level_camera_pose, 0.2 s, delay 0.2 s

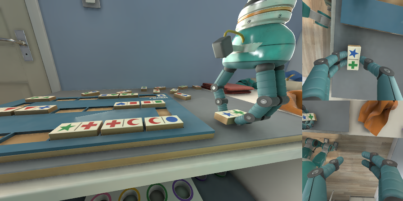R 411 -91 114, 0 100 -1, 96 0 27, 44, tips 0 -31 146, 12 30 146, -12 30 147. L 173 85 192, -1 100 1, -28 -1 96, 27, tips 0 24 145, 12 -20 147, -12 -20 147. Base. Head 6 17. Camera 126, 0 30 96, 100 0 0
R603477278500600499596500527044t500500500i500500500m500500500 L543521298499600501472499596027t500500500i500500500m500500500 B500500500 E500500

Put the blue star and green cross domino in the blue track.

Ri500501500 L527513300499600501456498590010t500488496i500508497m500507497
